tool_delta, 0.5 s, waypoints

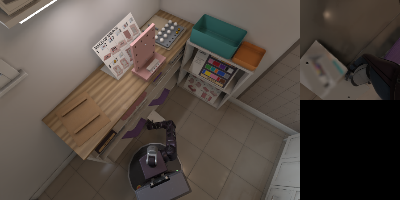R -37 1762 564, 37 46 80, -53 82 -23, 0, tips 12 34 104, 17 46 105, 6 46 105, -8 34 48, -18 34 44. Base. Camera 1817, -3 90 43, 100 4 0

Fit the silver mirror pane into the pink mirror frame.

R501447484499500500500t505528484i500484492m498486492r499500500l500500500 B500500500
